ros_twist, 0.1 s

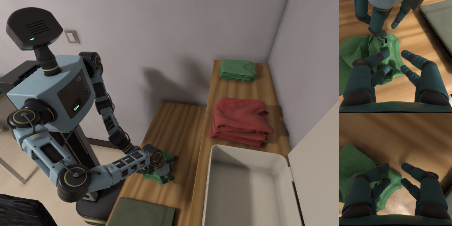R 536 -128 49, 26 13 -96, 39 -92 -2, 22, tips 19 -19 131, 19 19 131, -19 19 131, -19 -19 131. L 423 -113 56, 66 -28 -70, -39 -92 0, 21, tips 18 19 131, 19 -19 131, -19 -19 131, -19 19 131. Base. Camera 661 -608 921, -15 72 -67, 99 16 -5

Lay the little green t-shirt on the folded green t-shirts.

right_twist: {linear: {x: -0.002, y: -0.020, z: 0.048}, angular: {x: 0.00, y: 0.00, z: 0.00}}
right_gripper: {position: 0.022}
right_thumb: {thumb_x: 0.000, thumb_y: 0.000, thumb_z: 0.000}
right_index: {index_x: 0.000, index_y: 0.000, index_z: 0.000}
right_middle: {middle_x: 0.000, middle_y: 0.000, middle_z: 0.000}
right_ring: {ring_x: 0.000, ring_y: 0.000, ring_z: 0.000}
left_twist: {linear: {x: -0.007, y: -0.001, z: 0.046}, angular: {x: 0.00, y: 0.00, z: 0.00}}
left_gripper: {position: 0.023}
left_thumb: {thumb_x: 0.000, thumb_y: 0.033, thumb_z: 0.001}
left_index: {index_x: 0.000, index_y: -0.021, index_z: -0.001}
left_middle: {middle_x: 0.000, middle_y: -0.013, middle_z: 0.000}
left_ring: {ring_x: 0.000, ring_y: 0.020, ring_z: -0.003}
cmd_vel: {linear: {x: 0.000, y: 0.000}, angular: {z: 0.00}}
